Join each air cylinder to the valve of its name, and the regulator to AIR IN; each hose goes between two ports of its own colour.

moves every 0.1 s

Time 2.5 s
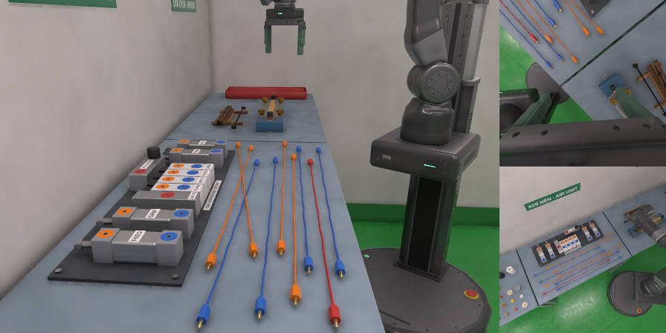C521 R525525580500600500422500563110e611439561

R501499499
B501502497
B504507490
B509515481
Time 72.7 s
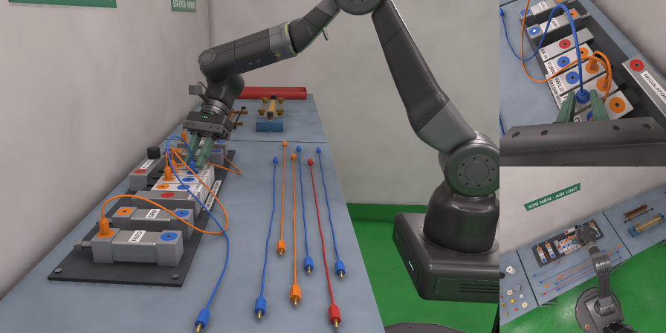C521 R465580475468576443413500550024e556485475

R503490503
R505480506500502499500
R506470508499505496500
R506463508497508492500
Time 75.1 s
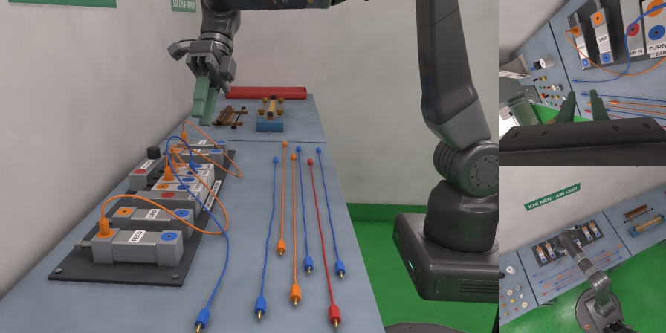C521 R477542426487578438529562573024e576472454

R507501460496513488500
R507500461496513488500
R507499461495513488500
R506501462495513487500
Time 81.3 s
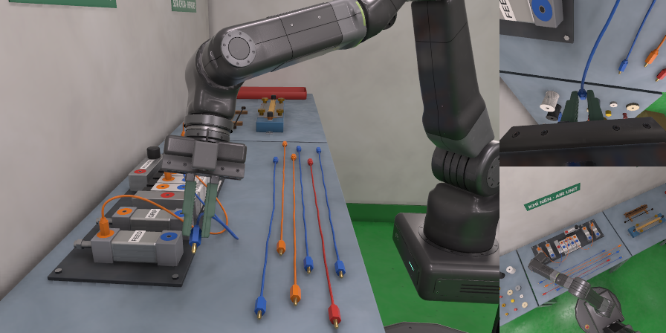C521 R480567374489590457598516509014e569480428

R496476512516492505500
R495477513516492505500
R494479514516492505500
R492481516516492505500
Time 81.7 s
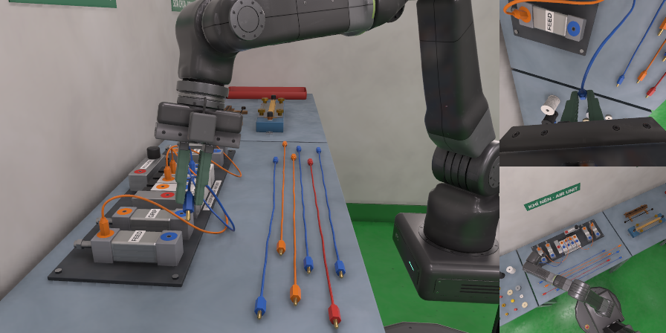C521 R478558379485597479595520525014e570480426

R491484518516493505500
R490487521516493505500
R488490523516492506500
R486492525516492506500
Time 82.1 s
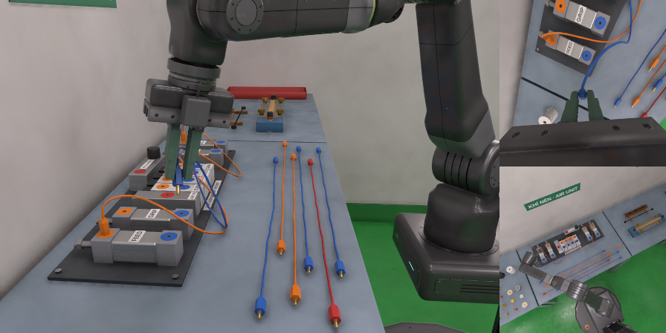C521 R472552388479598501589519541014e569481424

R486493526516492505500
R486495526517493505500
R488497523517493506500
R491504517516492506500
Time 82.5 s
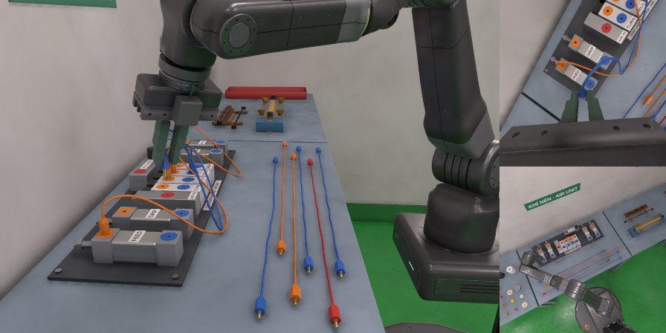C521 R466550399470593522582514555014e567482423

R494510511516492505500
R498517504516493505500
R501523499515493505500
R503528498512494504500
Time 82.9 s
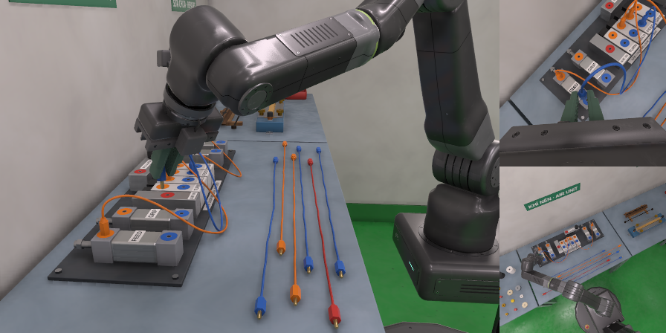C521 R464556401461584538576506565014e566485419

R503532499509495503500
R502533500506497503500
R502530500504498502500
R503521500
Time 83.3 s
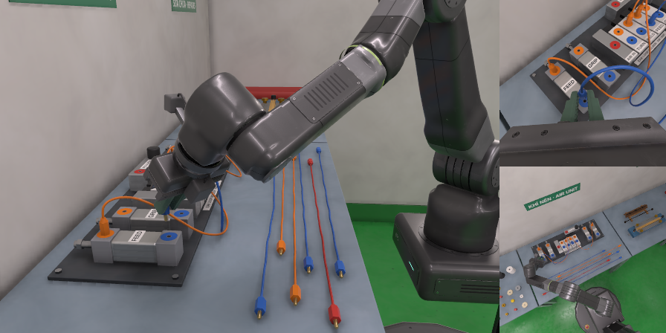C521 R465572400454576546571500571014e563488414

R503513500
R502505501
R501501501
hold
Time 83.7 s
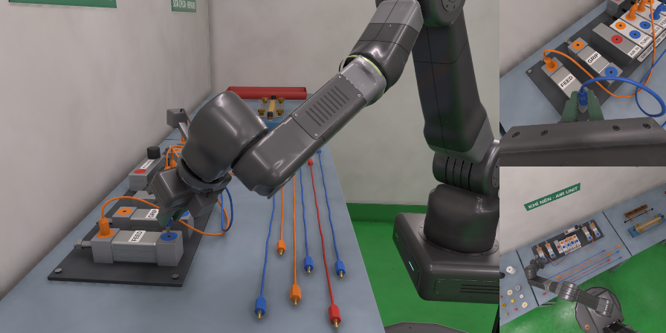C521 R465576400454576546570500571014e563489414

hold
R501502501
R501505501
R501507501
R501507501
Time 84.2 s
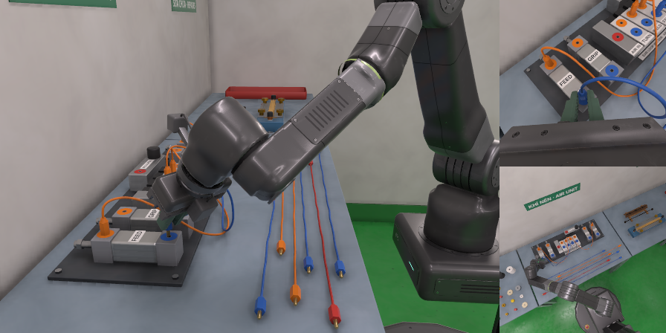C521 R465578400454576546570500571014e562490413

R501504501
hold
R500502501
hold
R500503501
R500507501
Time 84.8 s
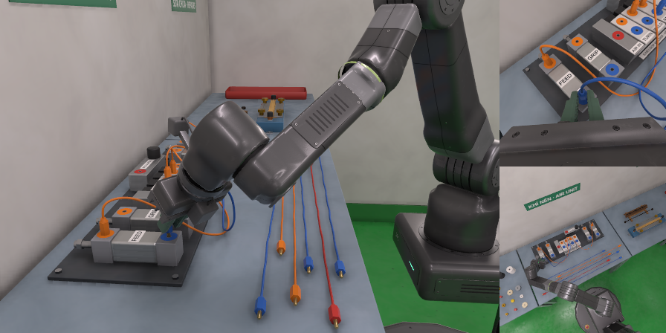C521 R465579400454576546571500571014e562490413

R500512502499500498500
R500514502498500498500
R500517502498500498500
R500519502498500497500
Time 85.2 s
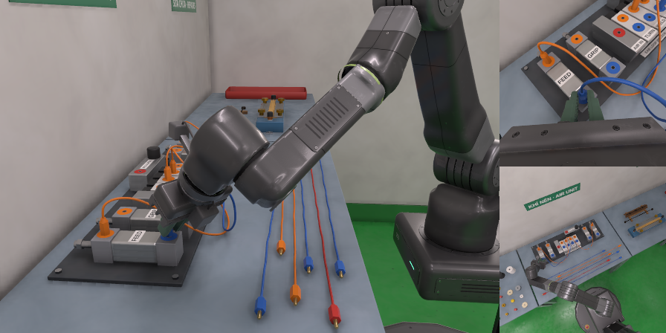C521 R465581400454576545570501571014e561491412

R500518502498500497500
R500518502
R500518502
hold
R500516502
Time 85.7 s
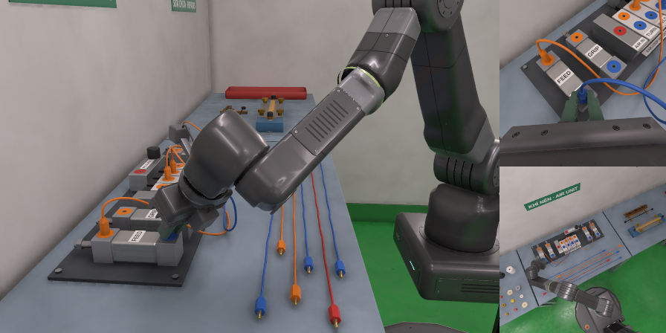C521 R465582400453576545570501571014e560491412

R500511502499500497500
R500505501500500498500
R500500501500500499500
R501496501500500500500
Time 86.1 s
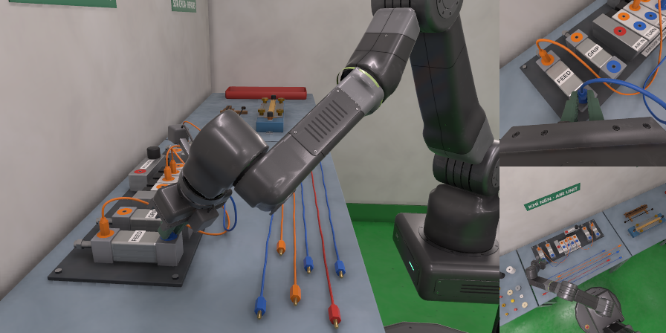C521 R465582400454576546570500571014e561491412

R501495501
hold
hold
R501495501501500501510
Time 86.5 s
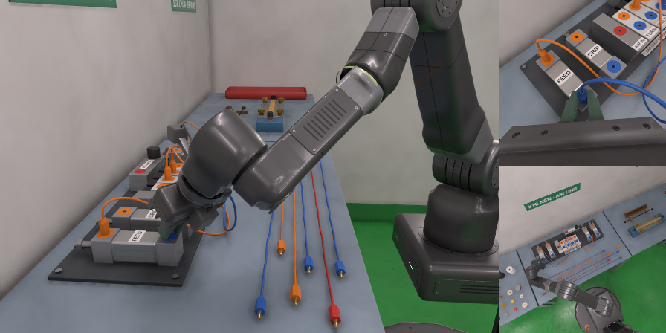C521 R465582400454577545570500571014e561491413

hold
hold
hold
hold
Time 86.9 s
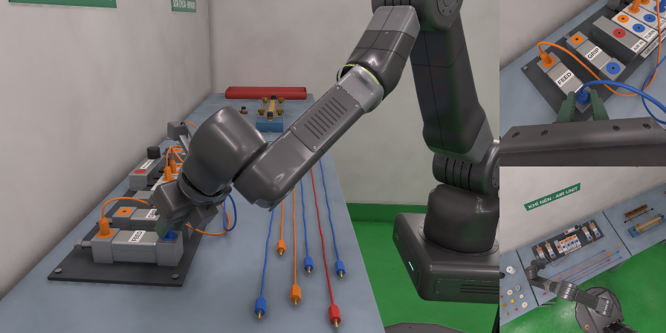C521 R465580400454576546570500571024e561491413

hold
R502498499
R504491497
R506480495500499498500
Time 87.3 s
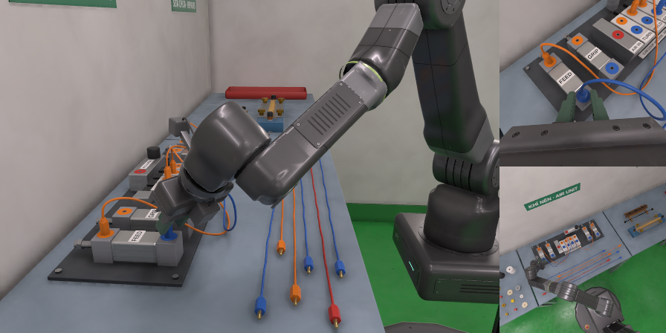C521 R466578399454576546570499571024e562490413

R508469494501496495500
R509460494503492492500
R508455495504490490500
R507454497504489488500
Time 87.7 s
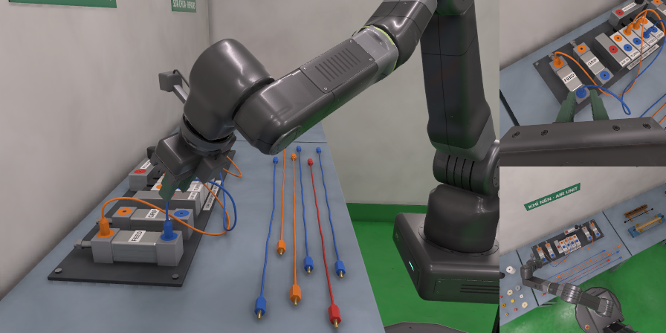C521 R469560396459580544560487579024e567485415

R507455500505488487500
R508459506505488487500
R510467514505488487500
R512476524505488487500
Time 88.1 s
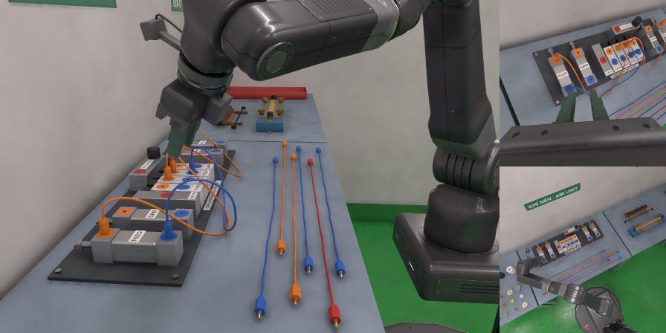C521 R473544400467584543540471587024e571482419

R514485533505488487500
R516492540504488488500
R518498546504488488500
R519501548505488487500
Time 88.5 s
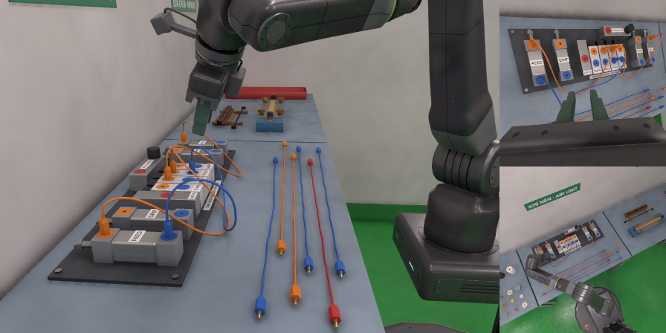C521 R480541418475587543516460590024e576476429

R519501548505488487500
R519501548505488487500
R519501549505488487500
R519501549505488487500
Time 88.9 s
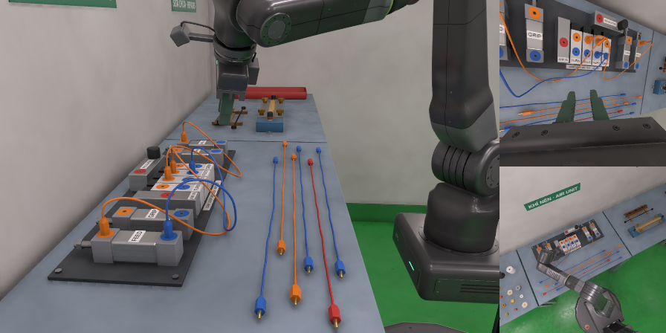C521 R488542440484587546490452587024e582472438

R519500549505488487500
R519500548505488488500
R518500548505488488500
R518500549505488487500
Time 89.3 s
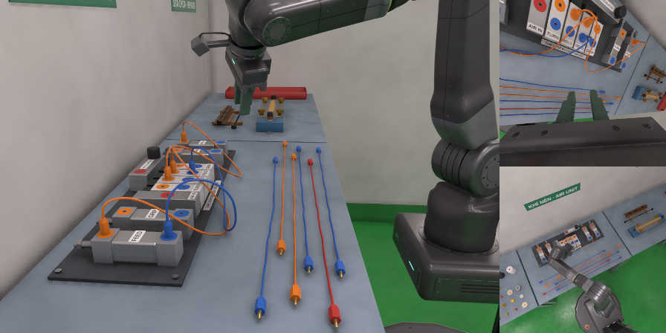C521 R496542461492586550465451579024e587469446

R518501549505488487500
R519500548505488487500
R519500548505488487500
R518501548506488488500
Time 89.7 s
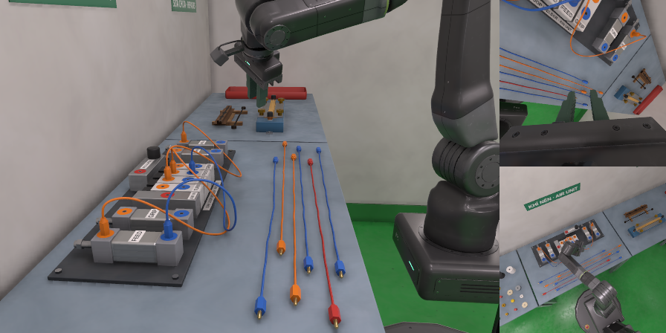C521 R503543483499583555441455567024e591467451

R517502547506488488500
R516505544505488487500
R515511540505488487500
R513518534505488487500
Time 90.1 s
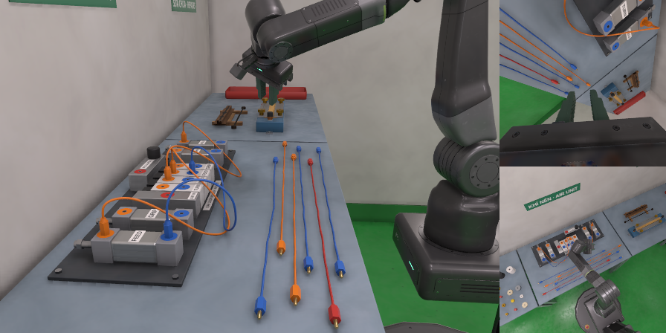C521 R510547502504579562422464551024e592467455

R512524528505488487500
R509531522505488488500
R507538517505488488500
R506543513505487488500
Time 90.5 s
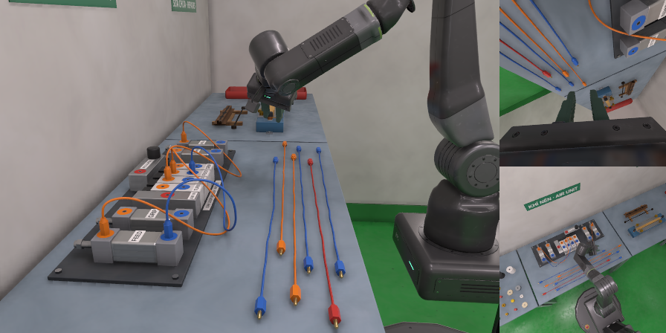C521 R513560510507574567410476535024e586469457

R505546511505487487500
R505545509505488487500
R504540509505488488500
R503530507504490490500
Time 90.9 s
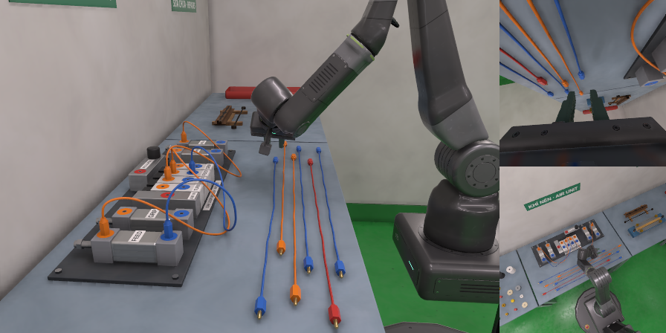C521 R515579515507567574401493516024e572474459

R502518505502493493500
R501508503501495496500
R501503501
hold
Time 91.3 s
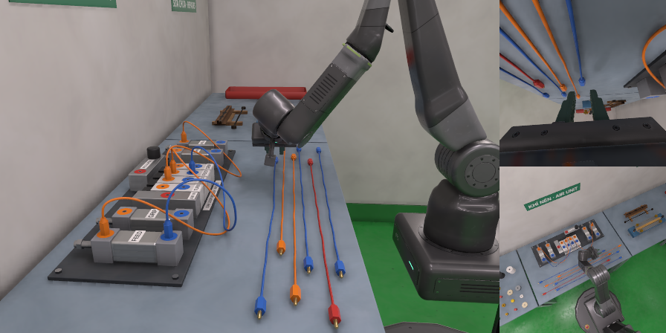C521 R515585517506564576400500508024e567476460

hold
R501502507
R502506515500501500500
R503510521
R503513523
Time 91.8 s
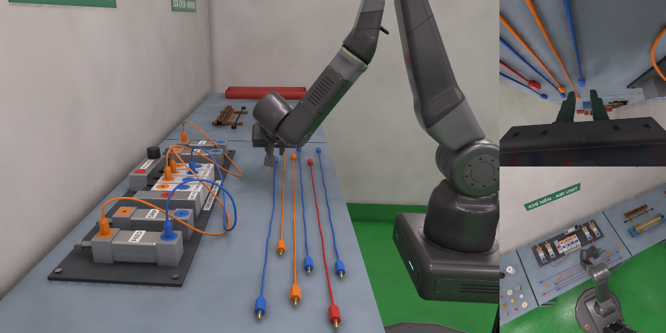C521 R516587521507564576400500509024e565478464

R503513519
R502512512
R501509506
R501506503
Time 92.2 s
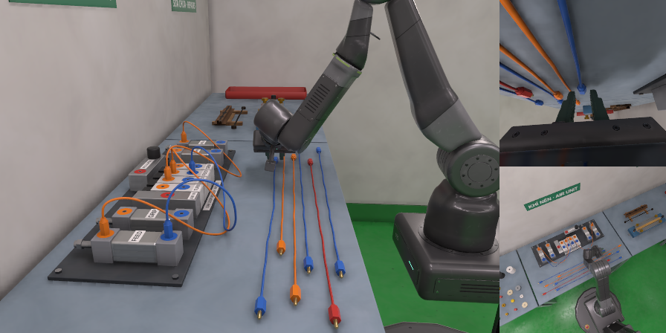C521 R516593529507564576400500509024e561480468

R501503502
hold
hold
R501499499
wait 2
R501500499
hold
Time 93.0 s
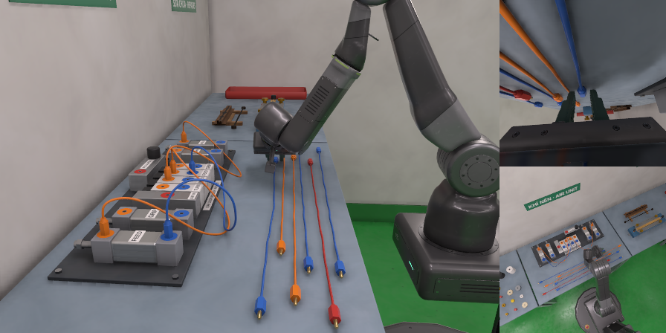C521 R517594529507564576400500509024e560481469

hold
hold
R501499499500500500476
hold
hold
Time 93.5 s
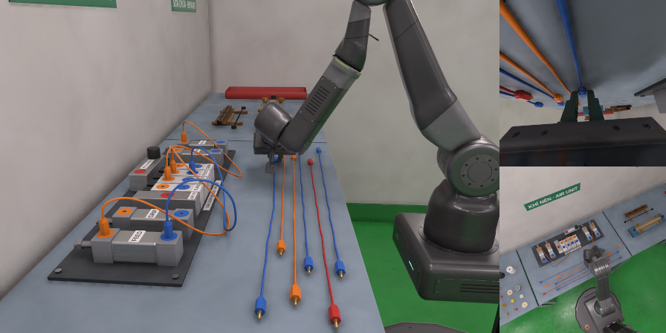C521 R517594529507564576400500509015e560481469

hold
hold
hold
R500491497499501501500
R499481494497501501500
